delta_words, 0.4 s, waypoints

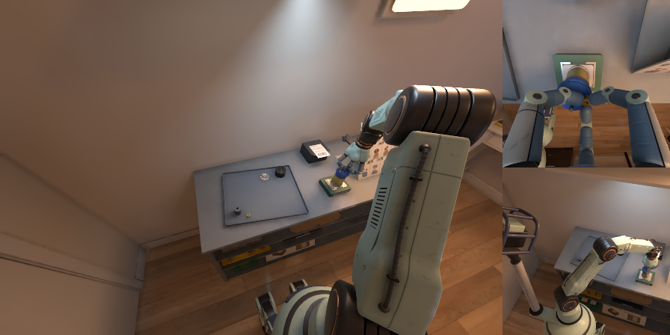R 446 584 513, 1 100 0, 98 -1 -22, 10, tips 0 -12 131, 12 6 131, -11 7 131. Base. Camera 1515, 0 74 67, 100 0 0

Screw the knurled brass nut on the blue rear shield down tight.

R right 0 cw 38 close 10t500507495i490495493m510494492 B500500500
